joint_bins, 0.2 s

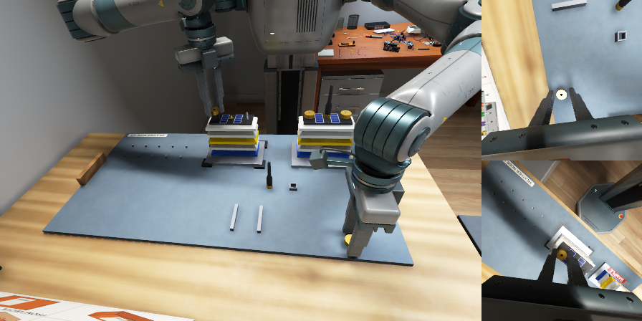R joints 89 47 -82 129 94 -96 -130, 471 -205 1027, 0 0 -100, -53 85 0, 24. L joints 82 18 -91 63 85 -83 -44, 748 122 888, 0 0 -100, -100 0 0, 40. Torso joints 734. Base. Camera 1049 -15 1344, -75 -17 -64, -15 98 -9

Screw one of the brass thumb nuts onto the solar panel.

127 128 127 128 126 129 128 30 128 128 128 128 128 128 128 80 128 128 128 128
